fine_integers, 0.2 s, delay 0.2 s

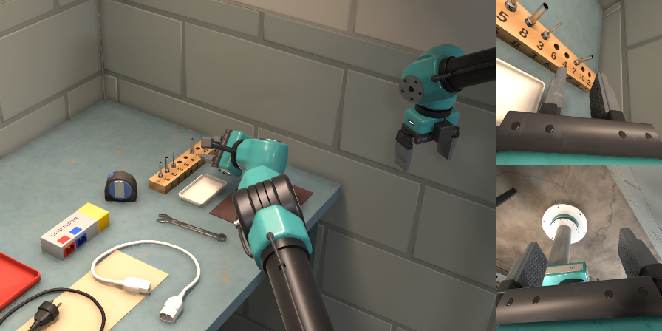R 541 -274 249, 0 0 -100, 0 -100 0, 94. L 961 -2 82, 88 32 -34, 47 -59 66, 33. Camera -440 638 1047, 74 -39 -55, -44 -90 4
54126,-27449,24941,31412,1,-6,9400,96115,-226,8178,20221,12727,16400,3300

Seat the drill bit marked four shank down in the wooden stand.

54107,-27458,24952,31416,-1,-1,9400,92056,-1544,8287,12916,19958,14599,3300
